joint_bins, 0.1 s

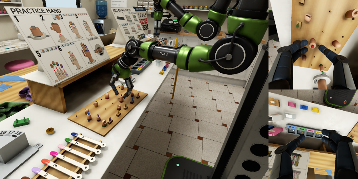R joints 13 7 117 -34 -99 -134, 482 -373 273, -1 0 -100, -31 95 0, 45, tips 0 -31 146, 12 31 147, -12 31 147. L joints -17 -4 92 -16 -51 -154, 487 125 55, 0 0 -100, 100 6 0, 29, tips 0 23 145, 12 -23 147, -12 -22 147. Torso joints 814. Base. Camera 171 727 433, 34 -82 -46, -92 -40 4

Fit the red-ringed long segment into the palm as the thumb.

128 128 128 128 128 128 91 128 128 128 128 128 128 128 128 128 128 128 127 128 129 129 58 128 128 128 128 128 128 128 128 128 128 128 128 128
